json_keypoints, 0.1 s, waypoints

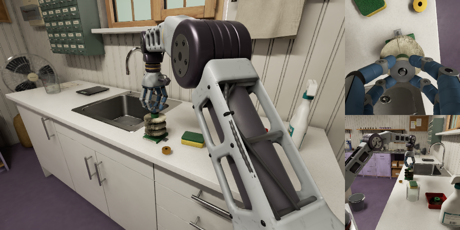R 987 75 146, 0 1 -100, -51 86 0, 19, tips 19 -17 146, 18 18 146, -18 18 146, -18 -18 146. Base. Head -14 24. Camera 331 167 407, 88 -23 -41, -25 -97 0
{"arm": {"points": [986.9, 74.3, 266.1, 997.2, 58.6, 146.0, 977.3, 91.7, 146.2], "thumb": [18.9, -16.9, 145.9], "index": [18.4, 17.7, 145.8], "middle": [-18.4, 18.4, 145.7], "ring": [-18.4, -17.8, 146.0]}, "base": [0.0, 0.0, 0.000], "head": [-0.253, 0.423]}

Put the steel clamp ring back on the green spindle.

{"arm": {"points": [986.9, 74.3, 260.3, 993.3, 65.0, 140.2, 981.1, 85.3, 140.3], "thumb": [18.4, -5.4, 141.5], "index": [18.4, -0.6, 138.9], "middle": [-18.4, 1.2, 138.8], "ring": [-18.4, 0.5, 138.8]}, "head": [-0.250, 0.423]}
